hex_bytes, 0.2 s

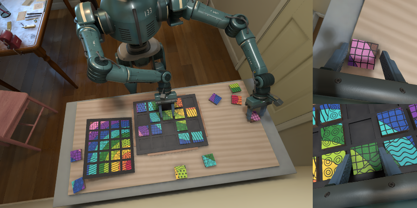R 26 772 285, 8 73 -68, -99 -1 -12, 53. L 495 777 272, 15 85 -50, -97 1 -26, 63. Base. Camera 820, -4 91 41, 100 4 0

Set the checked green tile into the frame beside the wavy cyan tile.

7DF80682C8008008008F37D47FE8488008008006C4800800800
